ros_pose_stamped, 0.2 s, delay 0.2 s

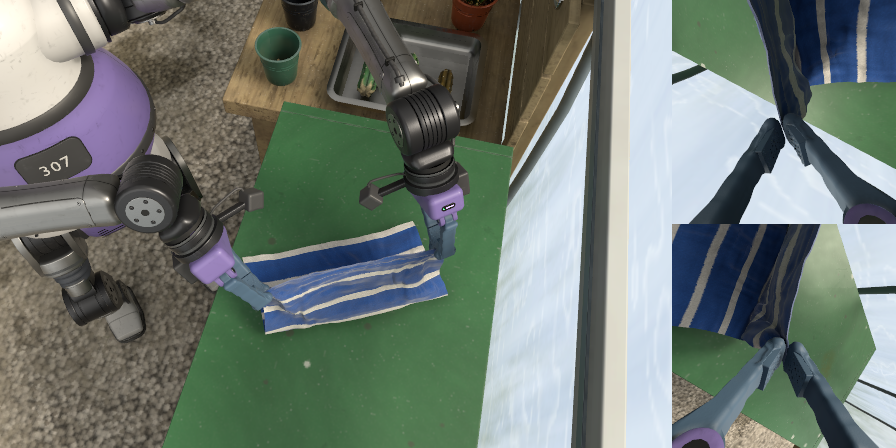R 610 184 1155, 53 28 -80, 85 -17 50, 1. L 680 441 1154, 45 1 -89, -88 18 -44, 1. Camera 876 136 1886, -37 24 -90, 52 85 1
right_pose: {position: {x: 0.6100, y: 0.1837, z: 1.1547}, orientation: {x: 0.703, y: 0.638, z: 0.306, w: 0.075}}
right_gripper: {position: 0.0013}
left_pose: {position: {x: 0.6800, y: 0.4406, z: 1.1544}, orientation: {x: -0.623, y: 0.748, z: -0.144, w: 0.179}}
left_gripper: {position: 0.0014}

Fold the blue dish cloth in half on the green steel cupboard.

right_pose: {position: {x: 0.5728, y: 0.1929, z: 1.1188}, orientation: {x: 0.711, y: 0.627, z: 0.306, w: 0.089}}
right_gripper: {position: 0.0000}
left_pose: {position: {x: 0.6426, y: 0.4508, z: 1.1179}, orientation: {x: -0.610, y: 0.752, z: -0.162, w: 0.190}}
left_gripper: {position: 0.0000}
